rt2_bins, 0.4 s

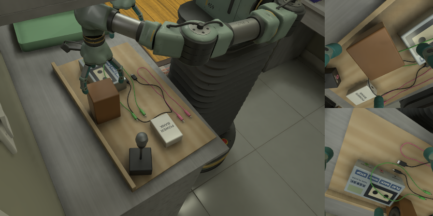R 403 -208 985, 0 0 -100, 0 100 0, 142, tips 0 -81 147, 69 40 147, -69 40 147. L 601 14 975, 0 0 -100, -7 -100 0, 121, tips 0 69 146, 59 -34 147, -59 -34 147. Base. Camera 786 586 1578, -39 -48 -79, -84 53 10

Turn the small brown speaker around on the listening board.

0 128 128 128 128 128 128 128 128 165 132 104 114 131 152 114 131 128 128 128 128 128 128 37 128 128 128 128 128 128 128 128 128 128 128 128
